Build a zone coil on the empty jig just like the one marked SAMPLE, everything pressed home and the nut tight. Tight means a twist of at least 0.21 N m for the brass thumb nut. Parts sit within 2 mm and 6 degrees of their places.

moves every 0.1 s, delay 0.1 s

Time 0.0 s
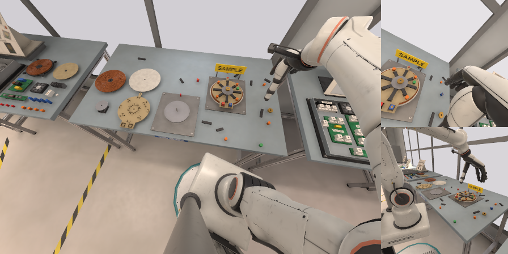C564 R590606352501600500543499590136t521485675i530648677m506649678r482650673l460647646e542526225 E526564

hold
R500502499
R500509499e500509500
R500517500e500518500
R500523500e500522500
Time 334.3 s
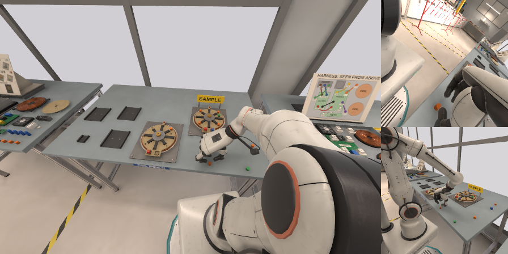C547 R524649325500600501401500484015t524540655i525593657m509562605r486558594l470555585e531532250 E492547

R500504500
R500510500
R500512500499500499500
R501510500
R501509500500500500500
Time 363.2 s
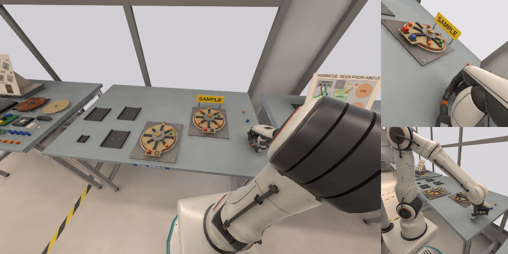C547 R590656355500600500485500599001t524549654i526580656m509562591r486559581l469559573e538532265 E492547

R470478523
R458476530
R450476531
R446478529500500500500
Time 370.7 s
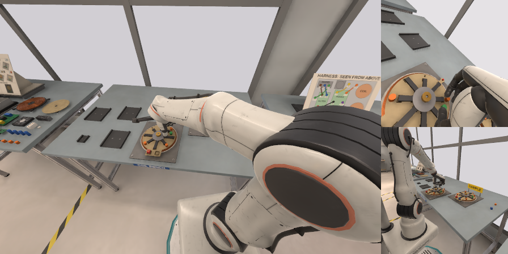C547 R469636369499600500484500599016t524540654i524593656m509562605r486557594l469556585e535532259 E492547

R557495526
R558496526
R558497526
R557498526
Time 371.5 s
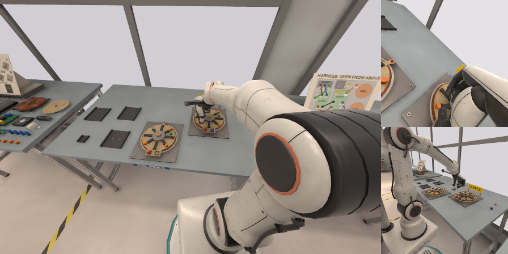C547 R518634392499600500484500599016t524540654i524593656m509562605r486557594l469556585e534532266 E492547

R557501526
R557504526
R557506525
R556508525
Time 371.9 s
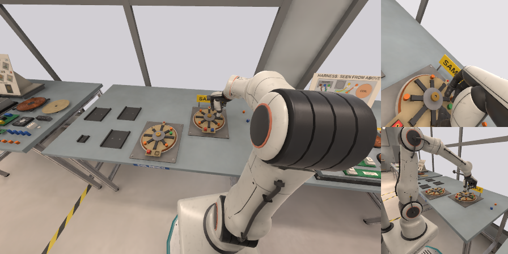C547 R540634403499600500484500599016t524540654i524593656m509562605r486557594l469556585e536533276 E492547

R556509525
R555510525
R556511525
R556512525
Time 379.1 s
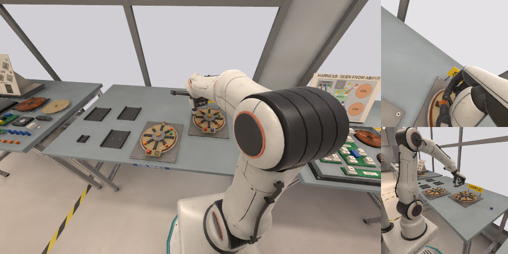C547 R499633401501600501517499599001t525549654i527580657m509564589r486561579l469559573e528533276 E492547

R443508483500505501500
R442509483500505501500
R442509483499505501500
R443510483499505501500
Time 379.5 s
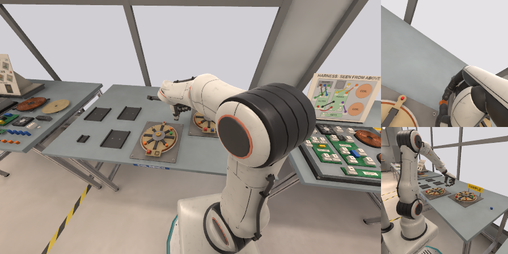C547 R474636394500600502525498597001t525549654i527580657m509564589r486561579l469559572e521535280 E492547

R443511483499505501500
R445512483499505501500
R450513485500504501500
R457514487500503501500
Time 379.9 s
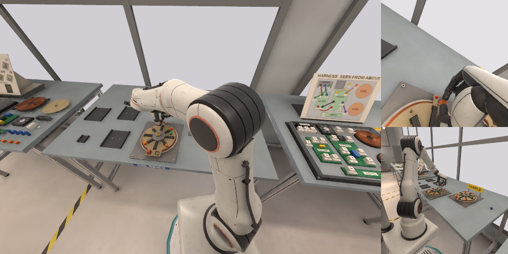C547 R449642386500600501533499594001t525549654i527580657m509564589r486561579l469559572e508539285 E492547

R472512491499502501500
R486508495499501501500
R495504498
hold
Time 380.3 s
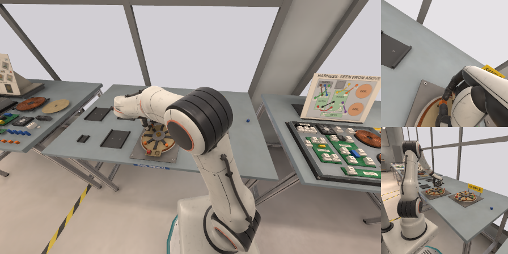C547 R438647383500600501536499593001t525549654i527580657m509564589r486561579l469559572e502542288 E492547

hold
hold
hold
hold
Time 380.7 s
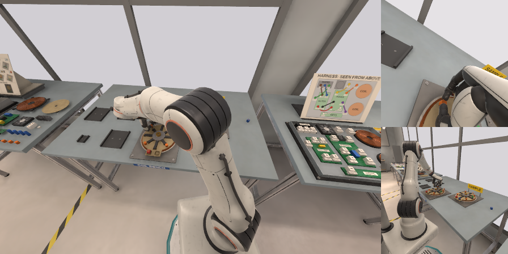C547 R438647383499600500536500593001t525549654i527580657m509564589r486561579l469559572e503542288 E492547

R503499499
R504499499
hold
hold
R500500499
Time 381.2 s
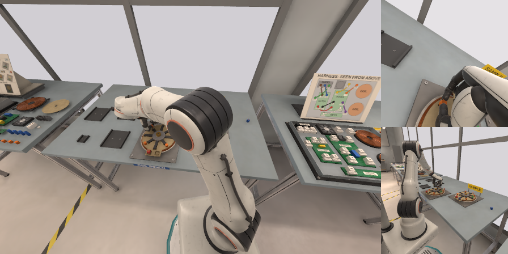C547 R439647383499600500536500593001t525549654i527580657m509564589r486561579l469559572e503542287 E492547

R500502500500500499500
R500503500
R501504499
R501504499
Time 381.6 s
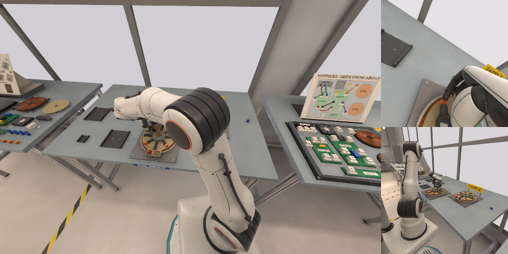C547 R438648383500600500536500593001t525549654i527580657m509564589r486561579l469559572e502542288 E492547

R501504499
R501504499
R501504499
hold
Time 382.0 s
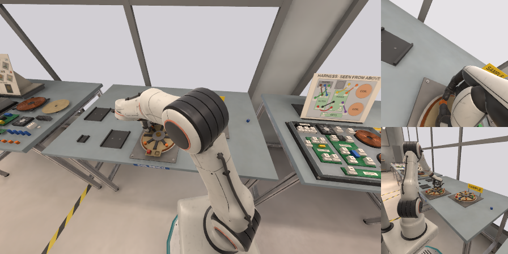C547 R438650383500600500536500593001t525549654i527580656m509564589r486561579l469559572e502543289 E492547

hold
hold
R501500499
R501498499
R501497499
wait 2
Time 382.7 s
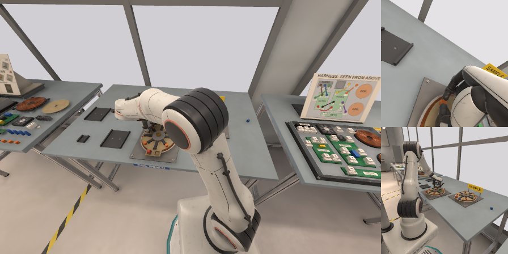C547 R438650383500600500536500593001t525550654i527580657m509564589r486561579l469559572e502543288 E492547

Rt502510496i501489494
Rt501504498i500496498
Rt500499500i500501500
Rt500499500
R501495499t500498500i500501500
R501492499t500498500i500502500
R501489499t500495500i500507499m500499503r500499502l500499502
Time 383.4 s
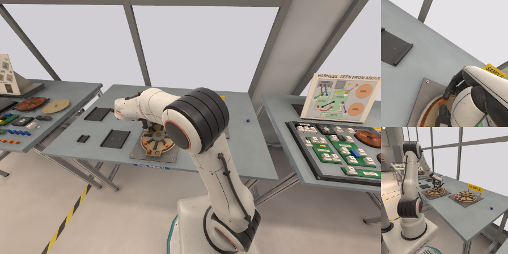C547 R438648383500600500536500593005t525547654i526583657m509564589r486561579l469559572e502542288 E492547

R504487500t500493500i499510499m500499508l500500504
R516484502500502500500t499496500m500498510r500497508l500499505
R531482503500503500500i498503500m500499510r500498506l502496506
R548484505500504500500m500500507l501497507
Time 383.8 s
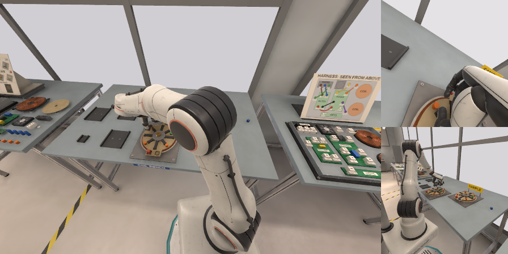C547 R445642384500600500538500592014t524541654i525592656m509561600r486558586l469557578e507540286 E492547

R559486507500505500500m500500505r500500503
R564489508500506500500r500500503
R565490507500506499500r500500503l501500502
R564492507500506499500r500500503
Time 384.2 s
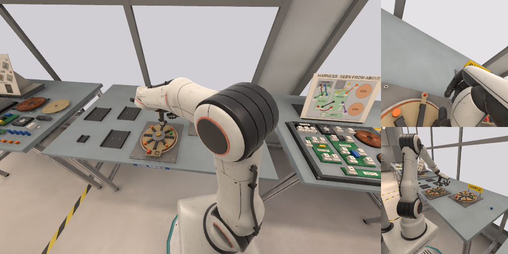C547 R471637387500600500545500589014t524541654i524592656m509561605r486558590l469555584e519535280 E492547

R564493508500506499500r500500503
R565494508500506499500
R565494508500506499500r500500502
R564496507501506499500
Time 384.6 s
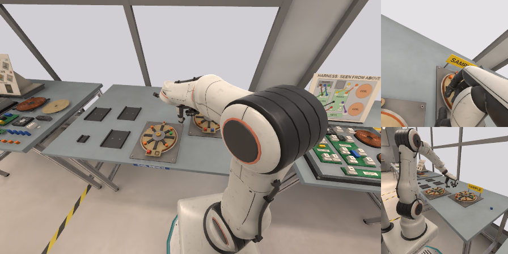C547 R498635391499600500553501585014t524541654i524592656m509561605r486558593l470555584e527533274 E492547

R565497508501506499500
R565498508500506499500
R564499508500506498500
R564500508501506498500
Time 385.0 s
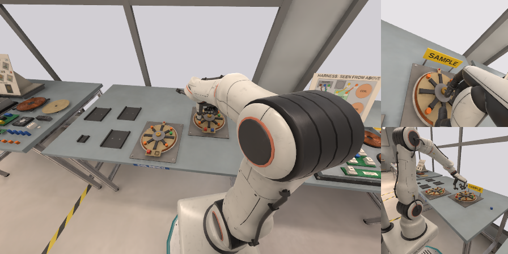C547 R526634395499600500560501580014t524541654i524592656m509561605r486558594l470555584e531532272 E492547

R564502507501506498500
R564505507501506499500
R564507508501506499500
R563508508501506498500
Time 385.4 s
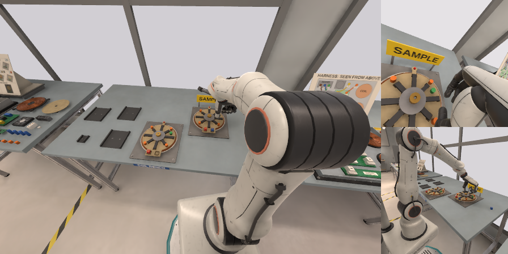C547 R553636399499600500566501575014t524541654i524592656m509561605r486558594l470555584e534533275 E492547

R564508508501506498500
R564509508501506499500
R563510508501506499500
R562512508500506498500
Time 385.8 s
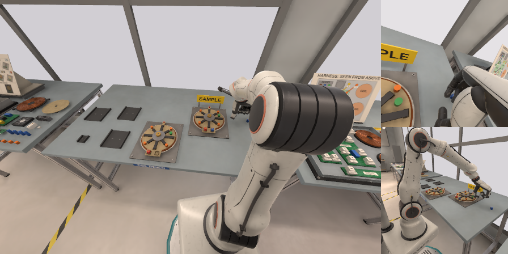C547 R577640402499600500571501570014t524541654i524592656m509561605r486558594l470555584e538534281 E492547

R557512508501505498500
R543510506501504498500
R527507503501503498500
R511503501
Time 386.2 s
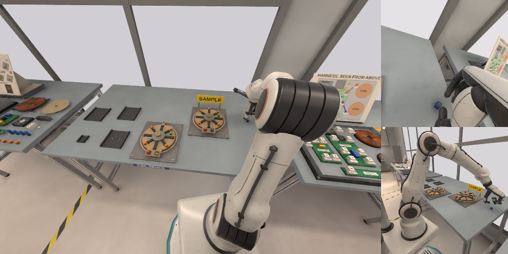C547 R600645405499600500576501565014t524541654i524592656m509561605r486558594l470555584e545538292 E492547

R503500500
hold
R499499500
hold
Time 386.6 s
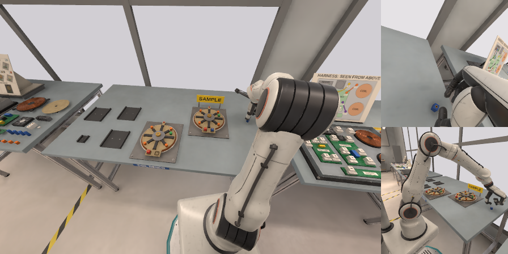C547 R601645405501600500576499565014t524541654i524592656m509561605r486558594l470555584e545538292 E492547

hold
R499500500
R498500500
hold
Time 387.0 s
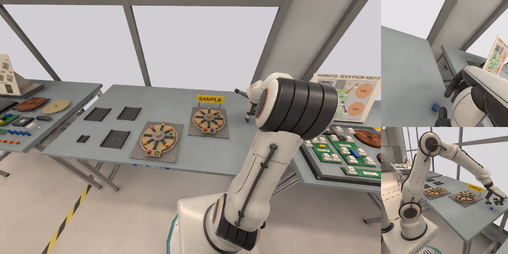C547 R600646406501600500576499565014t524541654i524592656m509561605r486558594l470555584e545538292 E492547

R499499499
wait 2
R499505499500502500500
R499510499500504500500
R499513499500504500500
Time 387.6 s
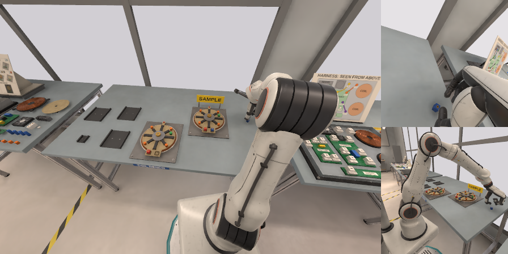C547 R600647406501600500578499563014t524541654i524592656m509561605r486558594l470555584e545539293 E492547

R500512499
R500510499500501500500
R500508499
R500507499
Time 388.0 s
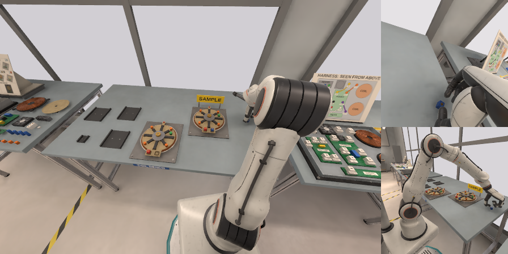C547 R600652405500600500579500561014t524541654i524592656m509561605r486558594l470555584e546540295 E492547

R500507499
hold
hold
hold
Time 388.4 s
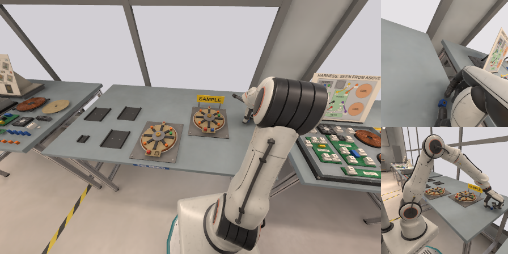C547 R600655406500600500580499561014t524541654i524592656m509561605r486558594l470555584e546540296 E492547

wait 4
Rt500505500i500495500
hold
Ri500495500
Rt500502500i500495500
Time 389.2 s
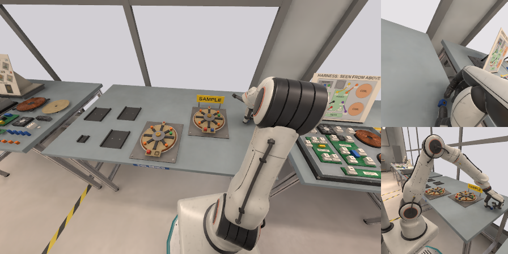C547 R600655406501600500580499561008t524546654i525588657m509561605r486558594l470555584e546540296 E492547

Ri500495500
R500499499t500502500i500495500
Rt500503500i501495500
Rt500504500i501495500
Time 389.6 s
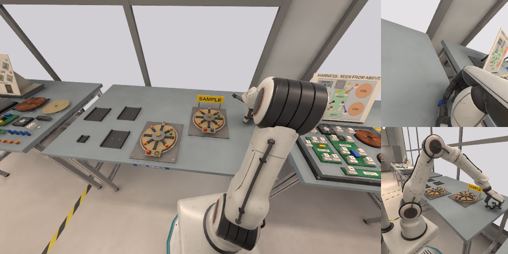C547 R600655406501600500579499561003t524548654i525583657m509561605r486558594l470555584e546540296 E492547

Rt501501499i501497498
R500499499t501506496i501493495m500501497r500500497l500501497
Rt502512494i502488493m500499495r500500496l501500496
Rt501514494i502487493m500500495r500500496l501501496
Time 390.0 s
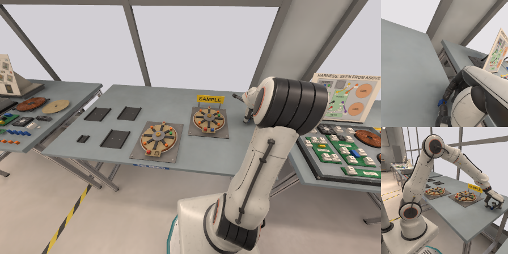C547 R600655405501600500580499561002t525548654i526581656m509562604r486558593l470556584e546540296 E492547

Rt502515494i503486493m500500495r500500496l501501496
Rm500500495r500500496
Rm500500496r500501496l500501497
Rm500500496r500501496l500501497
